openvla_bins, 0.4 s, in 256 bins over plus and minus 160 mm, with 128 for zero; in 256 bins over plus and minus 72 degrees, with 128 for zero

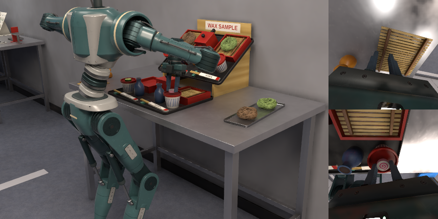R 38 -97 1825, -9 98 17, 82 17 -55, 33. L -391 -195 2337, 3 94 33, -74 24 -63, 28. Base. Camera 606, -3 -94 -33

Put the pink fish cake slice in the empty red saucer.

128 134 130 128 128 128 105 129 135 131 128 128 128 66 128 128 128
